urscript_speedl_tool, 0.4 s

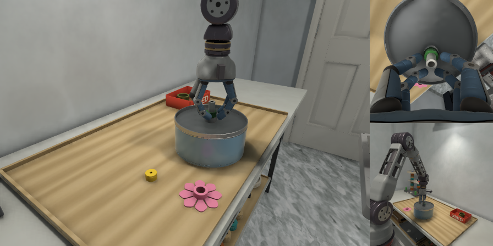R 77 231 536, 1 100 0, 99 -1 12, 35, tips 18 -25 146, 18 26 146, -18 14 144, -18 -15 143. Base. Camera 362, 1 44 90, 100 -1 0

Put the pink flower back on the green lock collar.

speedl(in_tool([0.000, 0.001, -0.049, 0.00, 0.00, 0.00]), a=5)
rq_move(183)
set_thumb([0.000, 0.004, 0.000])
set_index([0.000, -0.003, 0.000])
set_middle([0.000, 0.008, 0.002])
set_ring([0.000, -0.008, 0.002])
set_base([0.000, 0.000, 0.000])
